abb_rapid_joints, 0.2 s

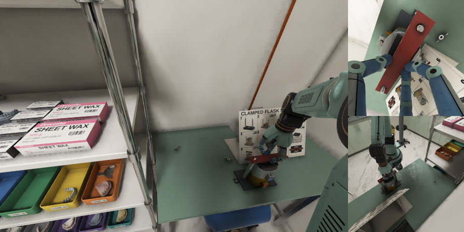R joints 38 12 104 6 58 -39, 354 -269 183, 0 0 -100, 100 -3 0, 16, tips 0 -36 146, 6 3 145, -5 3 146. Torso joints 278. Base. Camera 59 196 663, 79 -13 -60, -16 -99 0
MoveAbsJ [37.6,11.9,104.0,5.5,58.3,-38.7], vmax, fine, tool0;
g_MoveTo 16.1;
Set_thumb [0.0,-35.8,146.1];
Set_index [5.6,3.0,145.4];
Set_middle [-5.2,3.0,145.7];
Set_torso [277.5];
Set_base [0.0,0.0,0.0];

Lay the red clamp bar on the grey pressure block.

MoveAbsJ [37.5,12.2,104.3,5.5,57.7,-38.6], vmax, fine, tool0;
g_MoveTo 17.3;
Set_thumb [0.0,-20.0,141.2];
Set_index [-12.4,-7.0,132.4];
Set_middle [13.4,-8.0,131.8];
Set_base [0.1,0.0,0.0];
